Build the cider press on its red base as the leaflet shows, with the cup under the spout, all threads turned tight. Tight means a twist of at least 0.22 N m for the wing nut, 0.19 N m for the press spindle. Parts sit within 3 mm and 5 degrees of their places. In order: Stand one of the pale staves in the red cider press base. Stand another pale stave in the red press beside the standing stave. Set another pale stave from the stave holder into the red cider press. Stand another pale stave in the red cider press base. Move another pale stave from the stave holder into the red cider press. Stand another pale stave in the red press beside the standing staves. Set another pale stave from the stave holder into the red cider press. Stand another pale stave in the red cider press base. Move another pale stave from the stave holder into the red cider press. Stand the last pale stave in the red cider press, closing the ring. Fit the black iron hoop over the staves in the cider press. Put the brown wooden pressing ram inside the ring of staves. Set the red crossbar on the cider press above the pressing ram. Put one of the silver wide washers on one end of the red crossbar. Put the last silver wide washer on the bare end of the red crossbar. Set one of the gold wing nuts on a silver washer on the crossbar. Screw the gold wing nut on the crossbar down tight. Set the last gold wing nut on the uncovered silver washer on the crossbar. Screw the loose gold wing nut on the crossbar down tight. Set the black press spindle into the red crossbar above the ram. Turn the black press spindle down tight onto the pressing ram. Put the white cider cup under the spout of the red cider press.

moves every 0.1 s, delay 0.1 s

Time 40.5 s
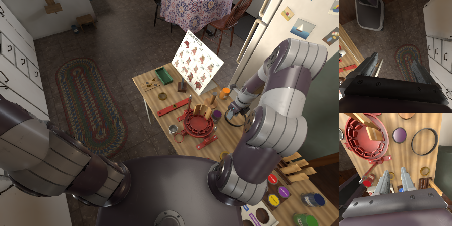C560 R588681343499600501586500551032e575562314 L392651296500600500400500499094e428539275

R555507458
R554507458
R555507458500501499500
R555507459
R555506459 L500499499
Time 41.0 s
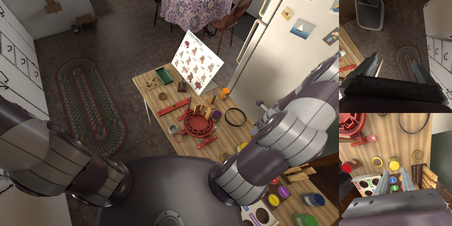C560 R617685323499600501587500549032e594565301 L392651296500600500400500499094e428539275

R554506458499501499500
R554506458
R554507458
R555507458
R555506459499501499500
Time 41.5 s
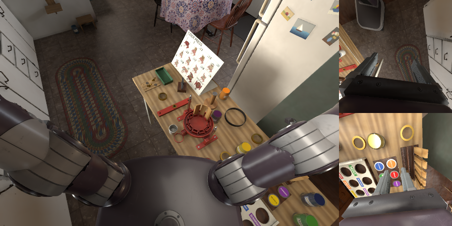C560 R645688303499600501588500548032e610573287 L392651296500600500400500499094e428539275

R553508460
R545516465
R534523473
R519525484
R508522493
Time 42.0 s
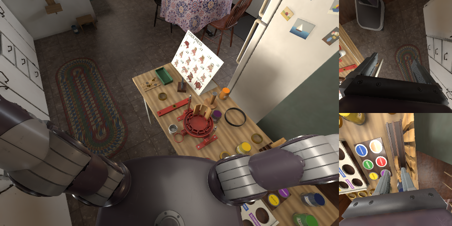C560 R665697288499600500588501548032e621588277 L392651296500600500400500499094e427539275

R502514498
hold
hold
hold
hold
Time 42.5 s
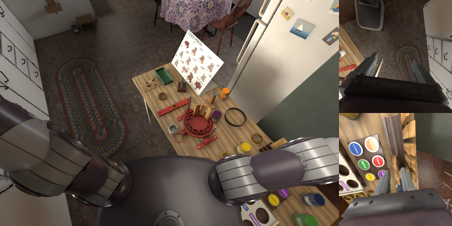C560 R666701287500600500588500548032e622591277 L392651296500600500400500499094e428539275

hold
hold
R498499501
hold
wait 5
R500508501
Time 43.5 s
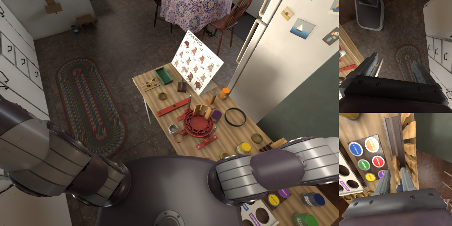C560 R666701288500600500588500548032e622591277 L392651296500600500400500499094e427539275

R500517501
R500521501
R500519500
R499512500
hold
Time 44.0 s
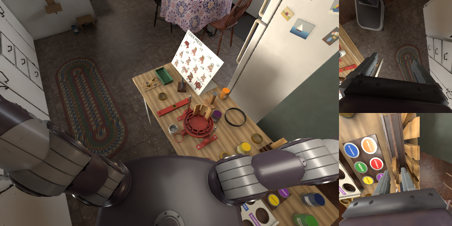C560 R666709288500600500588500548032e623599278 L392651296500600500400500499094e427539275

hold
R499498500500500500468
hold
hold
hold
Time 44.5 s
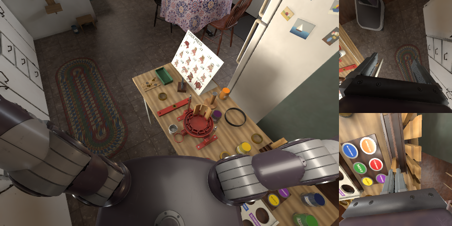C560 R666710288500600500588500548007e623599278 L392651296500600500400500499094e428539275

hold
hold
R499488499
R499474499
R499457500
R499445500
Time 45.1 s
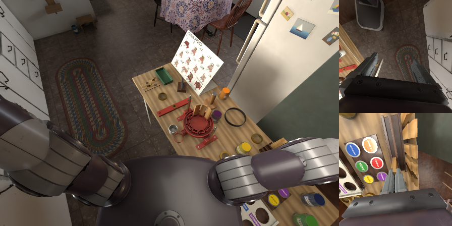C560 R666700288500600500588500548007e621591277 L392651296500600500400500499094e427539275

R499435500
R497431500500499501500
R489433506500494501500
R477442514500487501500
R461460526500474501500
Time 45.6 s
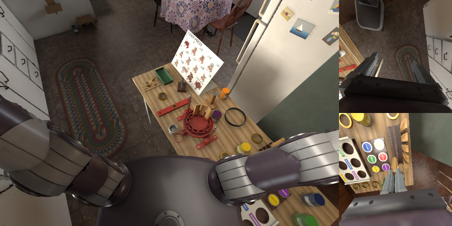C560 R662668291501600500583499555007e610566277 L392651296500600500400500499094e427539275

R448476535500463501500
R441486539500458501500
R440489539500458501500
R440490539500458501500
R440491539500458501500
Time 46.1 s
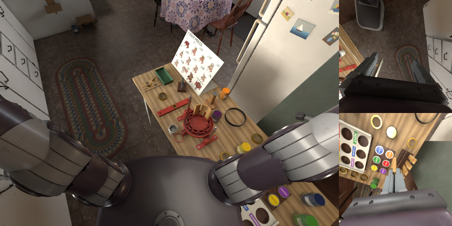C560 R633659309501600500527500596007e592551285 L392651296500600500400500499094e428539275

R439491539500458501500
R440490539500458501500
R439490539500458502500
R439491539500458502500
R440491539500458502500
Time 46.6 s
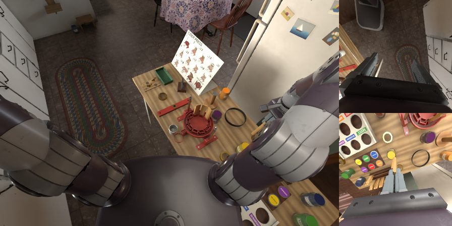C560 R602655329501600500455501589007e574545293 L392651296500600500400500499094e428539275

R440491539500457501500
R440491539501457501500
R440492539501458502500
R443497537500457502500
R449505533500459501500
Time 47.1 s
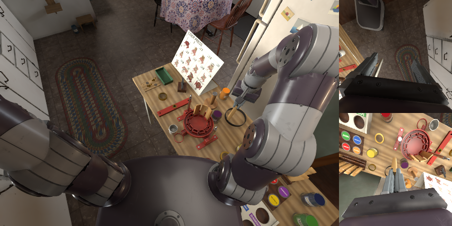C560 R572651348500600500406501533007e559545301 L393651296500600500400500499094e428539275

R464521523501473501500
R479535513501488501500
R491544505
R498546501
R500547499
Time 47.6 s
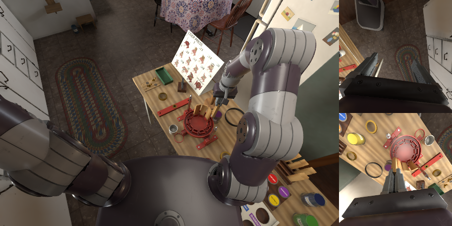C560 R561668355500600500400500509007e556556314 L393651296500600500400500499094e428539275

R500546499
R500538499
R500528499
R500516498
hold
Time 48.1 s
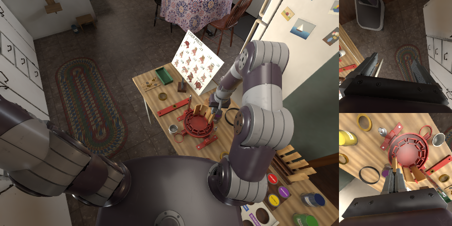C560 R561686355500600500400500509007e557567322 L393651296500600500400500499094e428539274

hold
hold
R500500499
hold
hold
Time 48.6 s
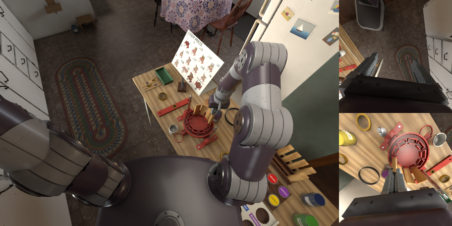C560 R561686355500600500400500509007e557568323 L393651296500600500400500499094e428539275

R501499499
R502499498
R502499498
hold
R501499499
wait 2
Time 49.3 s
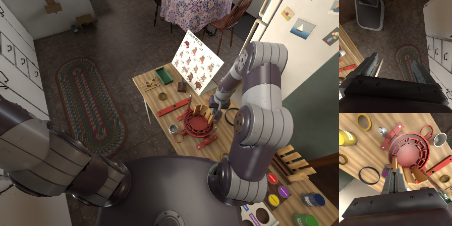C560 R561686355500600500400500509007e558568323 L393651296500600500400500499094e428539275

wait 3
R500501499
R499503499
R499504498
R500504498
R500504499
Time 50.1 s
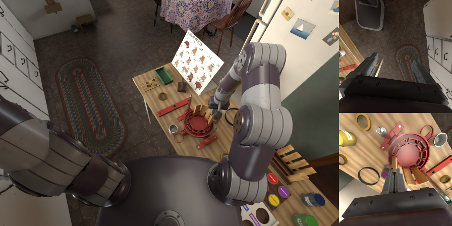C560 R561688355500600500400500509007e558569323 L393651296500600500400500499094e428539275

R500504499499500500500
R500503499
hold
hold
hold
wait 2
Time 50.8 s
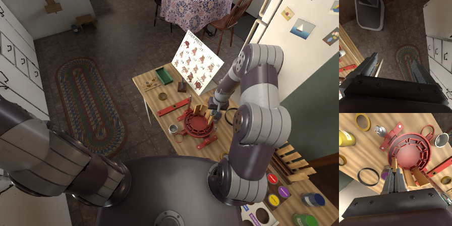C560 R561689355500600499400500509007e557570324 L393651296500600500400500499094e428539275

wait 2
R500504499
R500509498e501505507 Le500501500
R500511498
R500510499500500500517
R500506499
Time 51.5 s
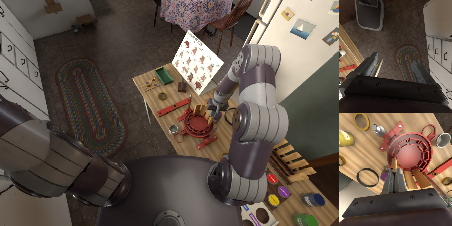C560 R561693355500600500400500509007e558573327 L392651296500600500400500499094e428539274

hold
hold
R500498499
R501489499
R501478499
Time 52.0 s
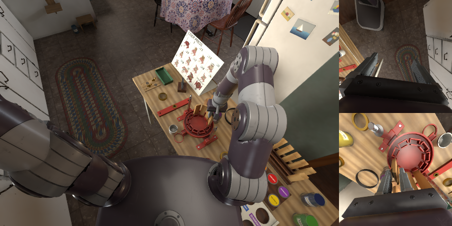C560 R561694355500600499400500509024e558572326 L393651296500600500400500499094e428539274

R502466498
R505461495500502500508
R521471484500513500500
R538487473500526500500
R550499464500534501500
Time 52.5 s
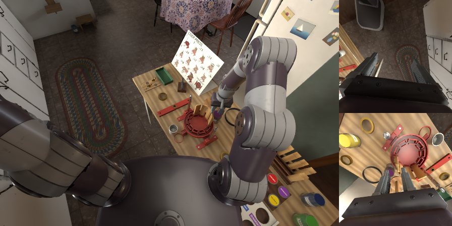C560 R567679351500600500402500521032e563561317 L393651296500600500400500499094e429539275

R555504461500536500500
R557506459500537500500
R556507458499538500500
R556507458499538500500
R556507459499537499500
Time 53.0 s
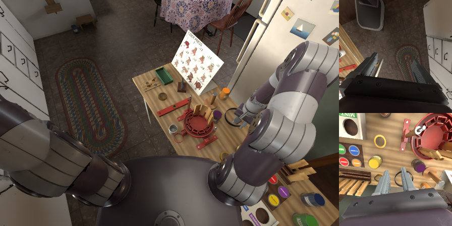C560 R594682331499600500435499576032e582561307 L392651296500600500400500499094e428539275

R556507459499537499500
R556507458499538499500
R557506458500538499500
R556506458499537499500
R556507458499537499500
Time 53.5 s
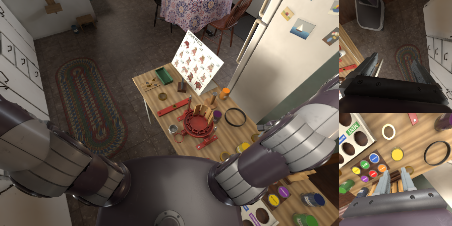C560 R623685312498600501496499600032e601566292 L392651296500600500400500499094e428539275

R556507459499538499500
R555507459499538499500
R556506459499537499500
R556507459499537498500
R554508459499537499500
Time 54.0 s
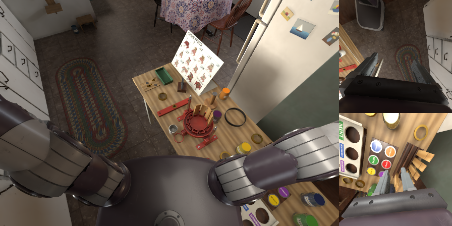C560 R653688292498600501559500581032e615577278 L392651296500600500400500499094e428539275

R546516465499533499500
R536523473499526499500
R521526484499515498500
R509522493
R501514498500501499500
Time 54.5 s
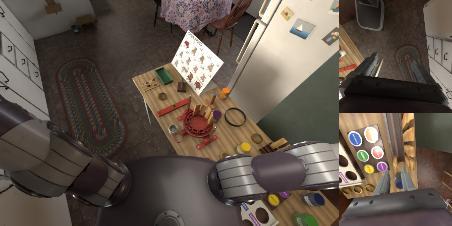C560 R671699279499600500588501548032e623593271 L392651296500600500400500499094e427539275

hold
R500500500
hold
hold
hold
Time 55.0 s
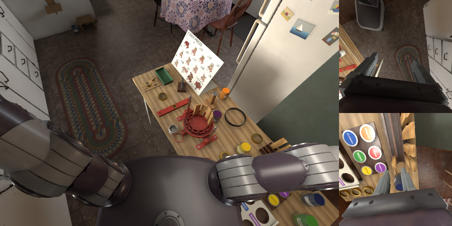C560 R672701278500600500588500548032e624594271 L392651296500600500400500499094e428539275

hold
R498499500
R497499501
hold
hold
hold
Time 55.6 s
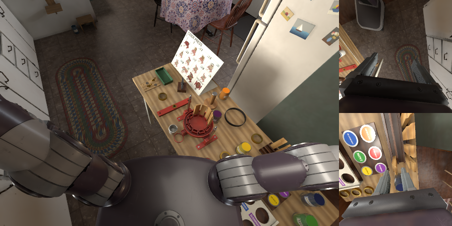C560 R671701279500600500588500548032e624594271 L392651296500600500400500499094e428539275

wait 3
R499507500
R500516500
R499520499
R500518499500500499500
R499511500
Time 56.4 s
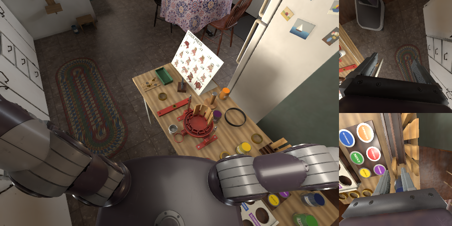C560 R671709278500600500588500548032e625601271 L392651296500600500400500499094e427539275

hold
hold
R499498500500500500468
hold
hold
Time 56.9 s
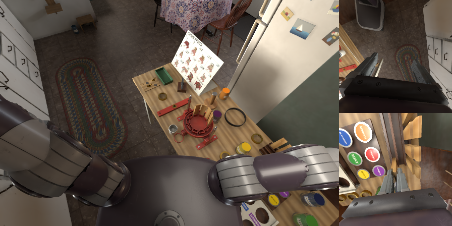C560 R671710278500600500588500548007e625601271 L392651296500600500400500499094e428539275

hold
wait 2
R499488500
R499475500
R499459500
R499447500
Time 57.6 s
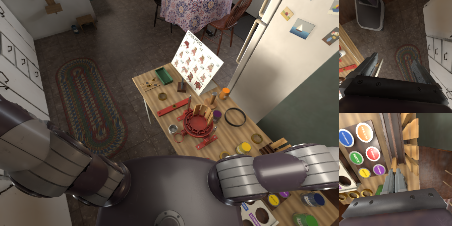C560 R671703278500600500588500548007e623593271 L392651296500600500400500499094e427539275

R497436501
R493433504500498500500
R478442513499490501500
R462454523499481501500
R449469531500475501500
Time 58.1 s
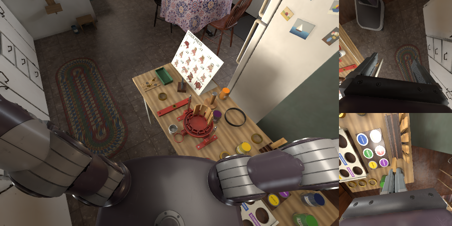C560 R665673282501600500583499556007e612568273 L392651296500600500400500499094e428539275

R443479535500473501500
R440484536500472502500
R440485536500471502500
R441486536500471501500
R441486536500471501500
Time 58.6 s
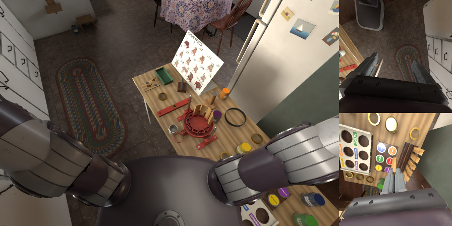C560 R636663299501600500547500588007e593552282 L392651296500600500400500499094e428539275

R440485535500471501500
R440485535500471502500
R441485536500472502500
R441486536500472502500
R441486536501471501500
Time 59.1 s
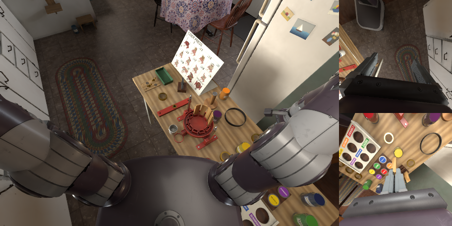C560 R606656317501600499498501600007e574543288 L392651296500600500400500499094e428539275

R441486536501471501500
R441486536500471502500
R441486536500471502500
R441487536500471502500
R443490534500472501500
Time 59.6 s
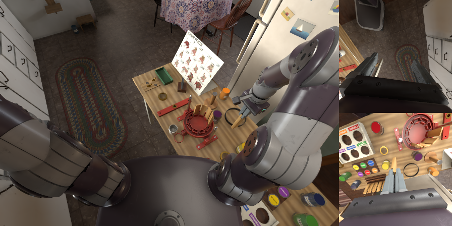C560 R576649335501600499448501586007e558541292 L393651296500600500400500499094e428539275

R452505528501477501500
R464522521501483502500
R481536512500490502500
R493543505
R499546501
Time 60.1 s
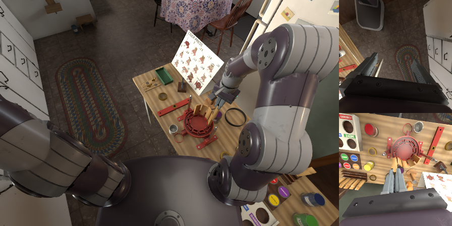C560 R557658346500600499425501566007e553548305 L393651296500600500400500499094e429539275

R500546499
R501546498e504527530 Le500501500
R500544498e504529528
R500537499501500500500e503525522 Le500500501
R500527499e502521515
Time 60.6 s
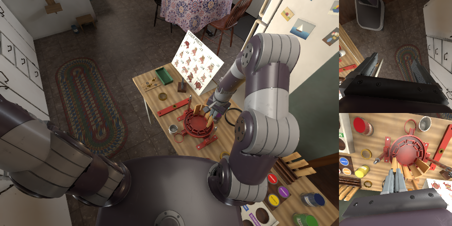C560 R557681346500600499425501566007e555562319 L393651296500600500400500499094e429539274

R501515499e501512508
Re501506503
hold
hold
R500500499
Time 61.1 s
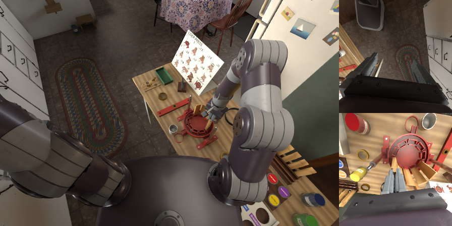C560 R557687346500600500425500566007e555565321 L393651296500600500400500499094e429539274

hold
hold
hold
R502499498
R502499497
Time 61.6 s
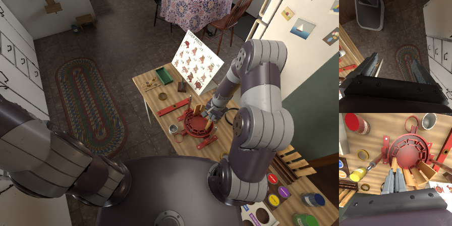C560 R557687346500600499425501566007e555565321 L393651296500600500400500499094e429539274

hold
hold
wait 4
R502500500
R502501500501500500500
hold
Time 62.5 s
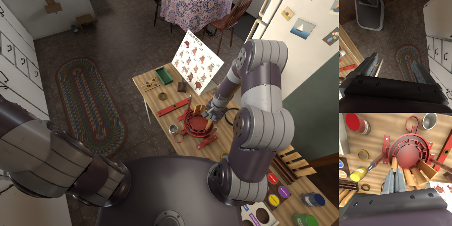C560 R557687346500600500425500566007e555565321 L393651296500600500400500499094e429539274

R501500499
R501501499
R501503499
R500505499
R501505500
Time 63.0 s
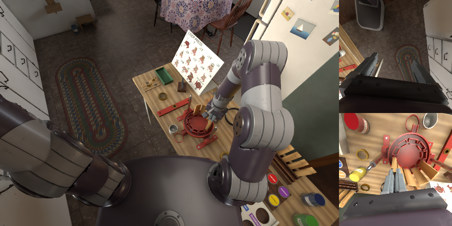C560 R558688346500600500425500566007e556566322 L393651296500600500400500499094e429539274

hold
R501500499
hold
hold
R500504500
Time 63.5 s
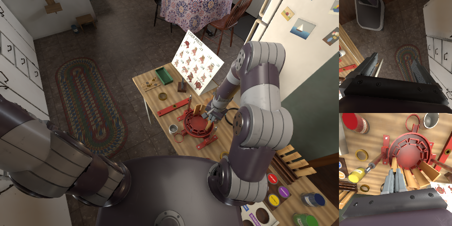C560 R558689346500600500425500566007e556567322 L393651296500600500400500499094e429539274

R500509499
R501511499
R501510499500500500517
R501506499
hold
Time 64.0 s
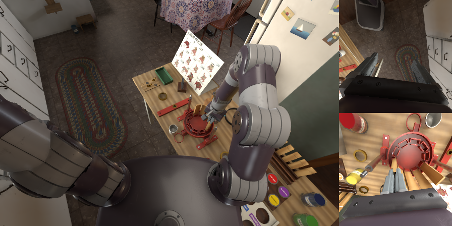C560 R557694346500600500425500566021e556571324 L393651296500600500400500499094e429539274

hold
R500498499
R500489499
R501477499
R502466498
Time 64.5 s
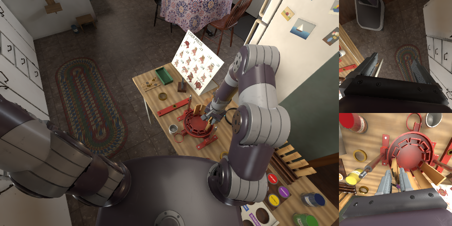C560 R557692346500600500425500566024e556567322 L393651296500600500400500499094e429539274

R507461497500499500508
R526472493500492500500
R546488489499484500500
R561501486499480500500
R567506485500478500500
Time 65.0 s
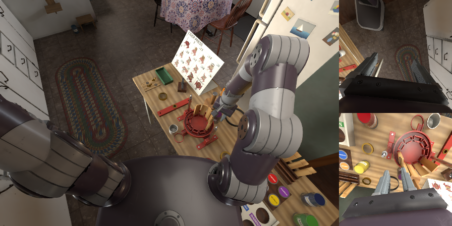C560 R571679343500600500416500554032e566559314 L393651296500600500400500499094e429539275

R569508484500478500500
R568508484500478499500
R568508483500478499500
R567508483499477498500
R568508483499477498500
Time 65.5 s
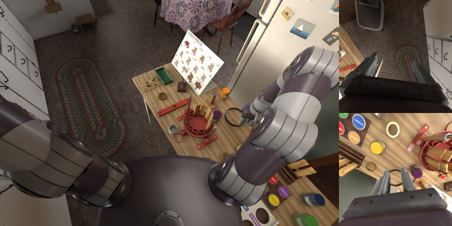C560 R605683336499600501401499517032e588566309 L392651296500600500400500499094e428539274

R568509484500478499500
R569508484500478499500
R568508483500478499500
R567508483500477498500
R565510484500478498500
